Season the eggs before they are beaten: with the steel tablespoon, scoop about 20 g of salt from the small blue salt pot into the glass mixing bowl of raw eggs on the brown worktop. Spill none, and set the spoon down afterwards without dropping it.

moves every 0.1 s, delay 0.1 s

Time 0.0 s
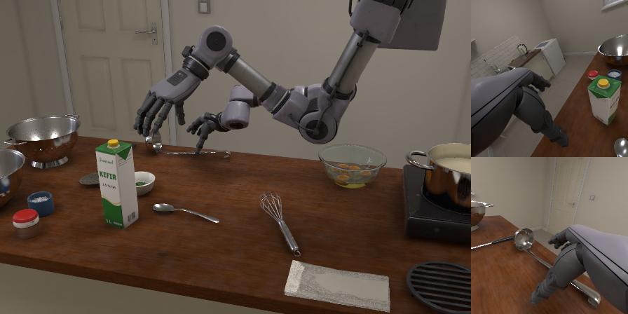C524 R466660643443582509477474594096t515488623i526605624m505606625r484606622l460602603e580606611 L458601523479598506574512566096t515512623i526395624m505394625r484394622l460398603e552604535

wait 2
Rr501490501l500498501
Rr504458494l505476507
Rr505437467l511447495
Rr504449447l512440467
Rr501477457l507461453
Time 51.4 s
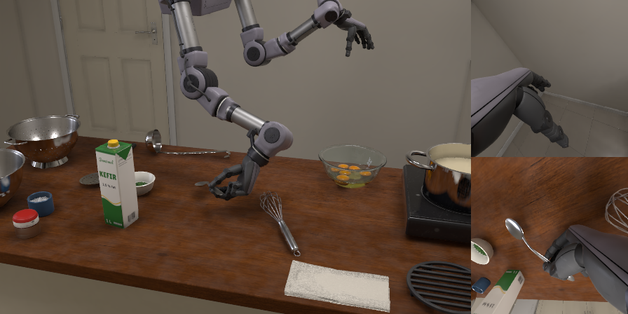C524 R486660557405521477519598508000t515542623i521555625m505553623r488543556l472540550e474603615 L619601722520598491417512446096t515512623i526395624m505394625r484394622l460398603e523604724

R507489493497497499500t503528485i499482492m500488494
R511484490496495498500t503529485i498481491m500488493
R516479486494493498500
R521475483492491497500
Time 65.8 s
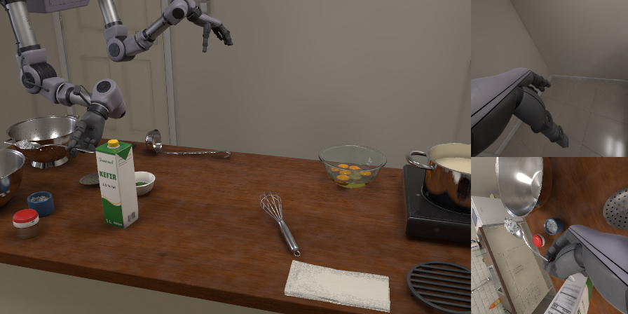C524 R387630566498504400453588504000t515542623i521554625m505552623r488543555l472540550e338608654 L483601746520598491417512445096t515512623i526395624m505394625r484394622l460398603e388604747

R502459499
R509462496
R515469494
R517475494
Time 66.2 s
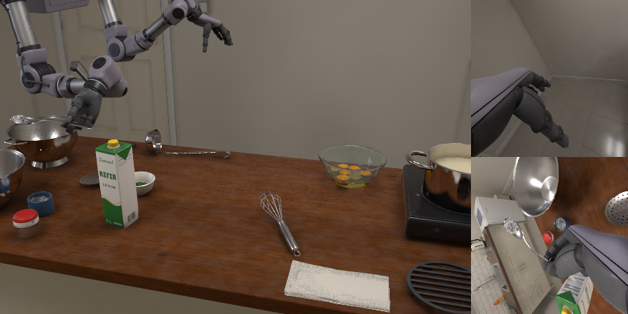C524 R388615566498504400453588504000t515542623i521554625m505552623r488543555l472540550e339608653 L483601746520598491417512445096t515512623i526395624m505394625r484394622l460398603e388604747

R517482494
R515488495
R511494496
R506499498
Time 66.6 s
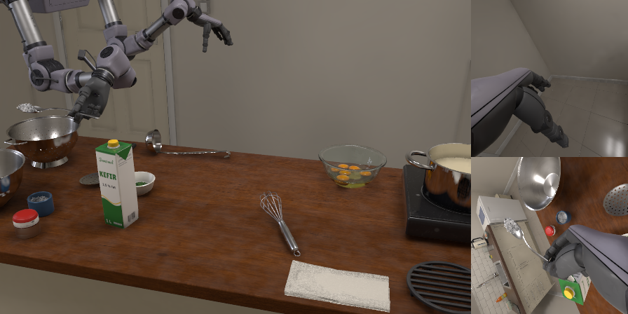C524 R396606563498504400453588504000t515542623i521554625m505552623r488543555l472540550e348605650 L483601746520598491417512445096t515512623i526395624m505394625r484394622l460398603e388604746

R503500499
hold
hold
hold
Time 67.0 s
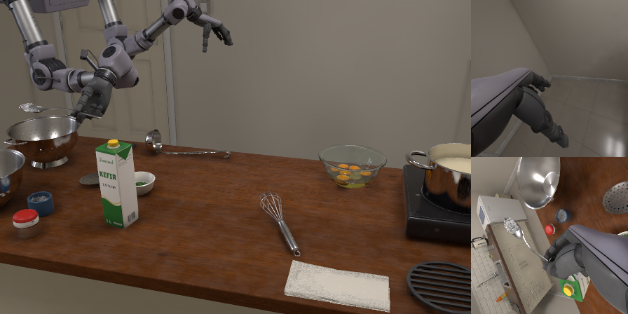C524 R397606563498503400453588504000t515542623i521554625m505552623r488543555l472540550e349604649 L483601746520598491417512445096t515512623i526395624m505394625r484394622l460398603e388604746

B502500502
B508499507
B517499515
B527499524
B536498531
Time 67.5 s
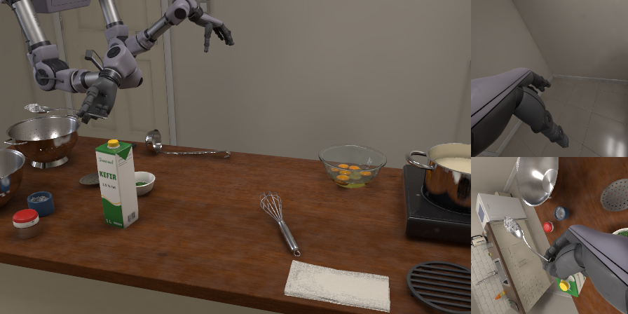C524 R401606563499504400452588503000t515542623i521554625m505552623r488543555l472540550e354604648 L485601747520598491418512444096t515512623i526395624m505394625r484394622l460398603e390604746

B543498538
B549498544
Rt502528486i498480490m500490495 B555498549
B560498553
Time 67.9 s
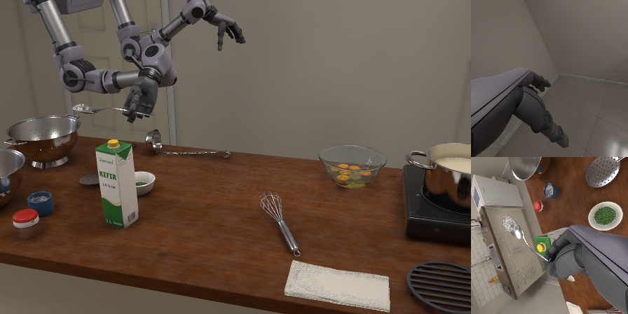C524 R438606564511503401452588497000t515542623i521554625m505552623r488543555l472540550e379604643 L499601757521597493426512434096t515512623i526395624m505394625r484394622l460398603e404604745

B565498558
B566498559
B570498562
B571498563
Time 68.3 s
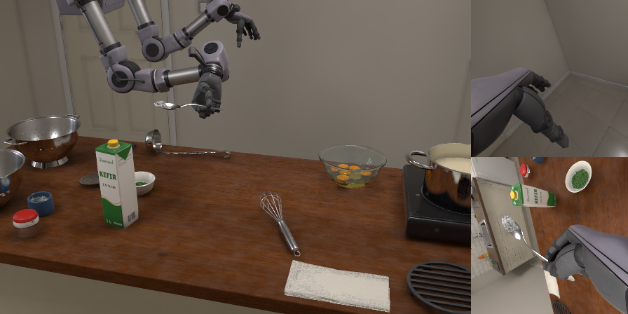C524 R489606573528503404453588490000t515542623i521554625m505552623r488543555l472540550e418604641 L516601773522598497438512423096t515512623i526395624m505394625r484394622l460398603e425604746

B569499562
B565499558
B562498555
B558498552
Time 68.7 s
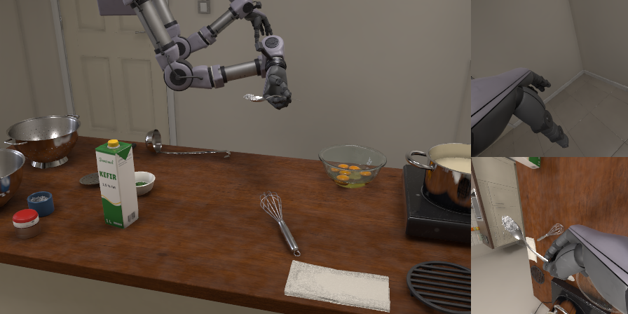C524 R543606593545503411456588481000t515542623i521554625m505552623r488543555l472540550e460604647 L532601795522597501453512412096t515512623i526395624m505394625r484394622l460398603e448604751

B553498547
B545498540
B538498534
B530498527
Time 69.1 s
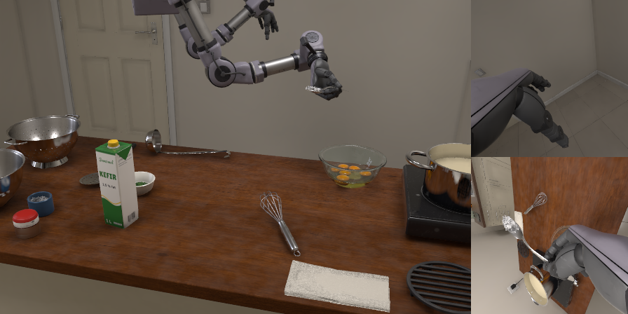C524 R581606616558503418459588475000t515542623i521554625m505552623r488543555l472540550e492604656 L542601814522597504466512407096t515512623i526395624m505394625r484394622l460398603e464604757

B522499520
B513499512
hold
hold
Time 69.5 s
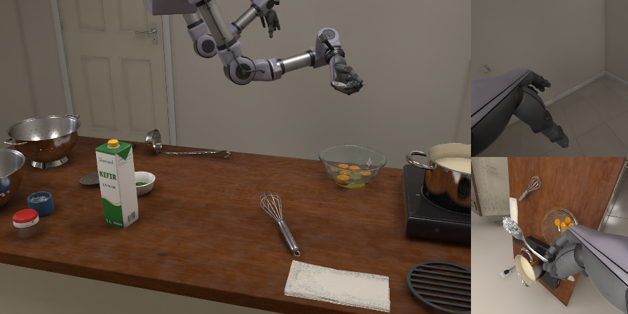C524 R597606627563503422461588473000t515542623i521554625m505552623r488543555l472540550e505604662 L545601822521597506472512405096t515512623i526395624m505394625r484394622l460398603e471604761

hold
hold
hold
Rt504528486
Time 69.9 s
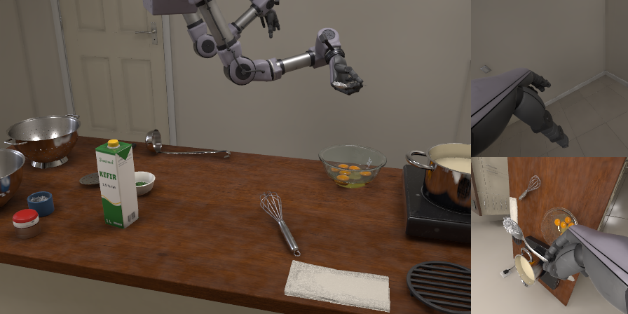C524 R597606627563503422461588472000t515542623i521554625m505552623r488543555l472540550e505604662 L545601822521598506472512405096t515512623i526395624m505394625r484394622l460398603e471604761

hold
hold
R502502500
R504506499
